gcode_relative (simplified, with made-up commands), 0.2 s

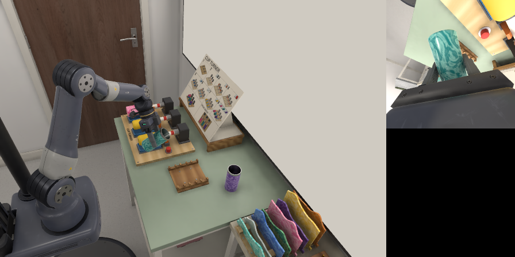R 465 181 160, 17 -43 -89, 56 78 -27, 57. Base. Camera 255 -669 977, 31 70 -65, 93 -37 5

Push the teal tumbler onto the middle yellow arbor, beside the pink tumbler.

G91 G1 X-22.8 Y37.9 Z-1.7 A4.5 B5.0 C4.3 S47.5
